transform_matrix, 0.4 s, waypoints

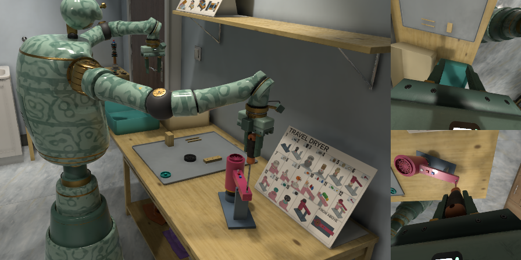R 463 -616 314, 0 1 -100, 18 -98 -1, 33. L 445 224 391, 0 -1 -100, -100 -1 0, 50. Base. Camera -168 -1437 792, 43 82 -38, 89 -45 3
right matrix: 0.983 0.182 -0.002 0.463 0.182 -0.983 0.005 -0.616 -0.001 -0.006 -1.000 0.314; gripper: 0.033
left matrix: 0.008 -1.000 -0.002 0.445 -1.000 -0.008 -0.009 0.224 0.009 0.002 -1.000 0.391; gripper: 0.050
base: 0.000 0.000 0.000

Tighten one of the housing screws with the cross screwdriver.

right matrix: 0.411 0.912 -0.005 0.461 0.912 -0.411 0.001 -0.613 -0.001 -0.005 -1.000 0.315; gripper: 0.023
